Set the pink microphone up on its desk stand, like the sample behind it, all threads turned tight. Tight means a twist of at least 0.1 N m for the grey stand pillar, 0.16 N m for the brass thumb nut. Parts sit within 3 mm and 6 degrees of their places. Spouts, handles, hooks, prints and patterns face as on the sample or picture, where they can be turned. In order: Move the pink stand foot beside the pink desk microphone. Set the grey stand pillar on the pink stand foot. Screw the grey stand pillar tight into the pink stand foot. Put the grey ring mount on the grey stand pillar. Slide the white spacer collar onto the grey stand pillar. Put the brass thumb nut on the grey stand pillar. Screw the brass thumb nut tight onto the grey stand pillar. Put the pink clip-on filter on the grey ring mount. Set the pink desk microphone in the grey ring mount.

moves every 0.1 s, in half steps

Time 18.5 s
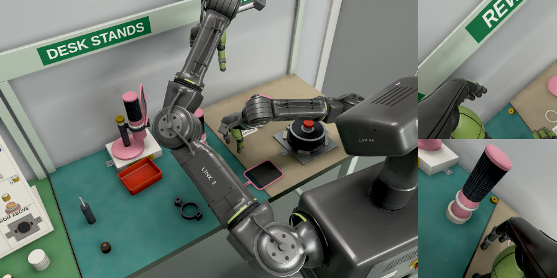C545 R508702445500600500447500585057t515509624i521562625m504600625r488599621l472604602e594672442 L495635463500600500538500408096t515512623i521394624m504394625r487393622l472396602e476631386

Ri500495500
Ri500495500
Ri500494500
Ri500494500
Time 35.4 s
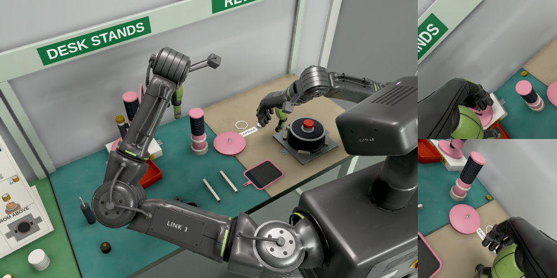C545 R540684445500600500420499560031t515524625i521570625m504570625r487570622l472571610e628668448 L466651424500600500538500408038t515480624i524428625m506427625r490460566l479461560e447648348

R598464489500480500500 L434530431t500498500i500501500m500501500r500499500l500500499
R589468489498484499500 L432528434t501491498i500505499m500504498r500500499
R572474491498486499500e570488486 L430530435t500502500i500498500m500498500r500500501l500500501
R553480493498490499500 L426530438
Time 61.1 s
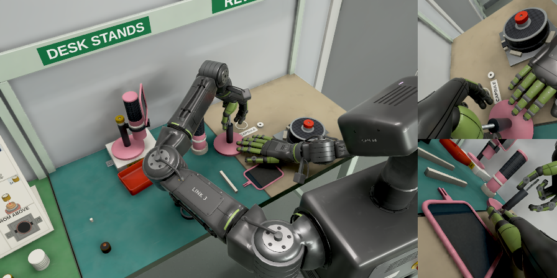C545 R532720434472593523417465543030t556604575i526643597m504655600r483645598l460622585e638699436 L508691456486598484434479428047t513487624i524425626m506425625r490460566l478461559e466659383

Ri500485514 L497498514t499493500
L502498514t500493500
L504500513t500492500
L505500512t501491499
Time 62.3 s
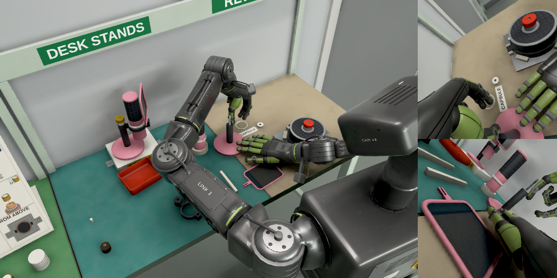C545 R532720434472593523417465543030t556604575i527643597m505655600r483645598l460622585e638699436 L512691461486598485434479428036t517476623i524425626m506425625r490460566l478461559e470659388

L511500496t498506501
L509500496
Lt499504500
Lt500504500
hold
Lt500505501
L499500497
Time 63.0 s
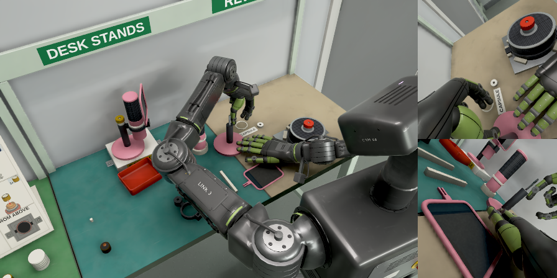C545 R532720435472593523417465543030t556604575i527643597m505655600r483645598l460622585e638699436 L514691460486598485434479428039t515479624i524425626m506425625r490460566l478461559e470659388

Ri499484514 L501498494
L501498489t501506500
L500500487e490496493
L498500486t502507500e490494488
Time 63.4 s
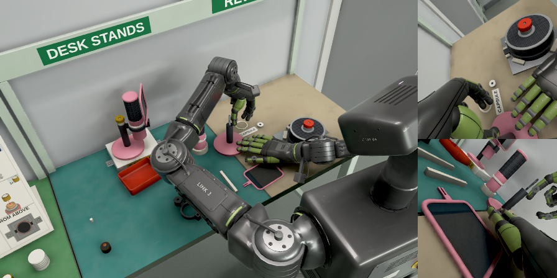C545 R532720435472593523417465543030t556604575i527643597m505655600r483645598l460622585e638699436 L514691458486598485434479428038t514478624i524425626m506425625r490460566l478461559e469658387

L498500486t502509501
Ri498485514 L496502487t502510501
R509542496m503469524 L491500487t502511501
L488500487t500511501
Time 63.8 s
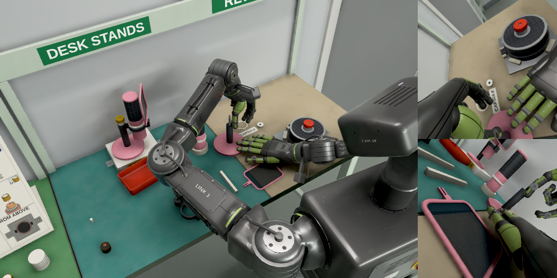C545 R532720434472593523417465543030t556604575i527644597m505655600r483645598l460622585e638700436 L514691456486598485434479428041t518481624i524425626m506425625r490460566l478461559e467658385

Ri498484514 L488500492
L488500494t497506500
L487500495t497503500
Ri499485514 L487500498t496500500
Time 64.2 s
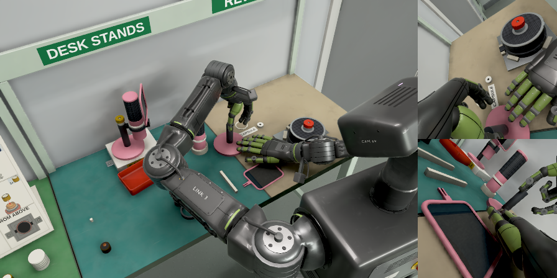C545 R532720434472593523417465543030t556604575i526643597m504655601r483645598l460622585e638700436 L512691454486598485434479428049t517489625i524425626m506425625r490460566l478461559e466659383

L490500502t497498500
L489500504t498495500
L489500504t499495500
L490500506t498494500
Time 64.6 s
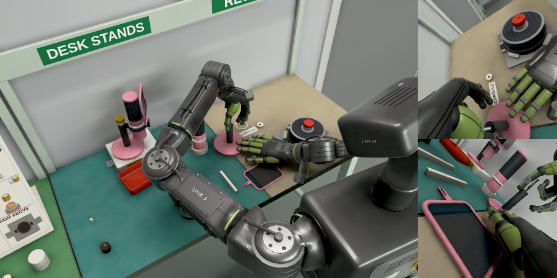C545 R532720434472593523417465543030t556604575i526643597m504655601r483645598l460622585e638700436 L510691454486598484434479428046t517486625i524425626m506425625r490460566l478461559e465659383

L490500511t497495499
Ri500485513m505470523 L491500513t496495499
L493500514t494494499
L495500518t492493499
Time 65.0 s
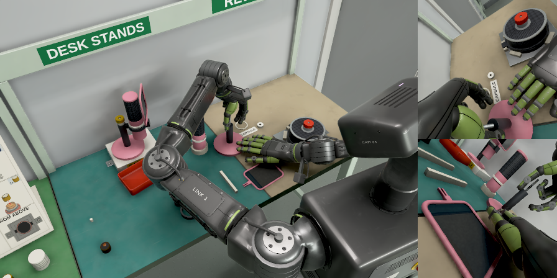C545 R532720434472593523417465543030t556604575i526643597m504655600r483645598l460622585e638700436 L508691455486598484434479428046t521486625i524425626m506425625r490460566l478461559e466659384

L499500502t490492499
Lt488490498
L499500502t489489498
Ri500486513 Lt491490498
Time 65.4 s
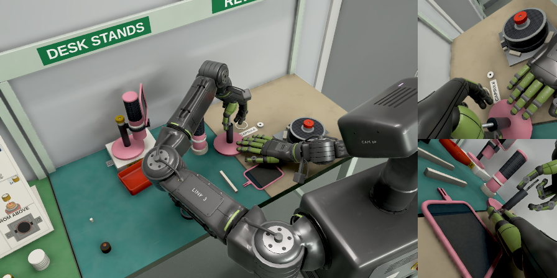C545 R532720434472593523417465543030t556604575i527643597m504654601r483645598l460622585e638700436 L508691454486598484434479428044t515484624i524425626m506425625r490460566l478461559e465659383

Lt492490498
hold
L498496504t498494499i500502500m500501500
L497486492t500490499i499504499m500503499r500500499l501500499
L494476486507502495500t501486498i499507499m500506499r500500497l501500497
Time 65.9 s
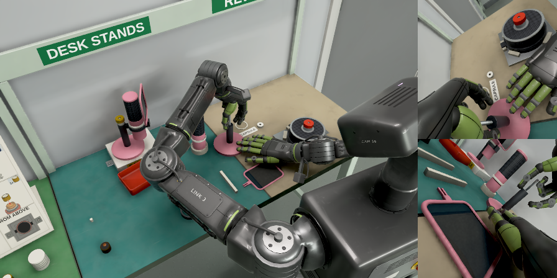C545 R532720435472593523417465543030t556604575i527643597m505655600r483645598l460622585e638700436 L507689453486598485434480428037t514479624i523428625m506427625r490460565l479461559e464659382

Ri499486513 L484476483522502480500t502482496i499509498m500508498
L479486485530500472500t502483496i499509498m500509498r500500497
L484494492518500482500t500506502i501498501m500499501r500500502l500500502
Lr500500502l500500502
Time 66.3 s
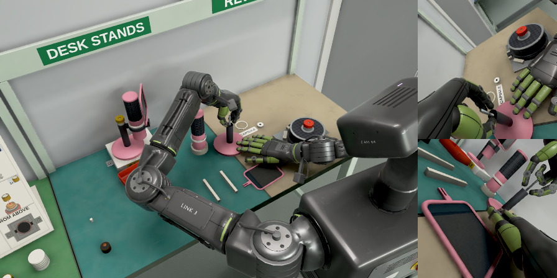C545 R532720434472593523417465543030t556604575i527643597m504655600r483645598l460622585e638700436 L505686451500600500432500427020t516468622i523434624m506433624r490460564l479461558e457664372

Lt499513503i501494502
Lm500498501r500500502l500500501
hold
hold
